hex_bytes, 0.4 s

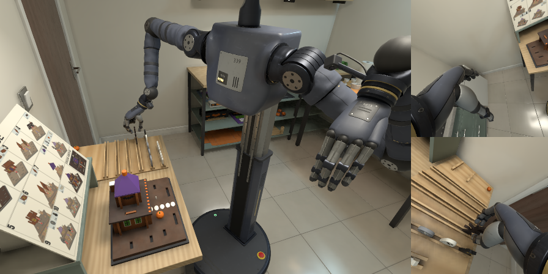R -358 637 1056, 0 100 0, -95 0 -32, 27, tips 15 24 125, 24 65 126, 6 67 125, -10 40 66, -21 40 59. L 258 284 358, 0 100 0, 74 0 68, 96, tips 15 12 123, 21 -106 124, 4 -106 125, -13 -107 122, -28 -104 102. Base. Camera 731, 2 54 84, 100 -3 0

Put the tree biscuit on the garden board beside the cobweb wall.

80B7FF87D800800800E3480284C80180178D7F68007AE801800800800800800800800800800800800800000800800800800800800800800800800800800800800800800800800
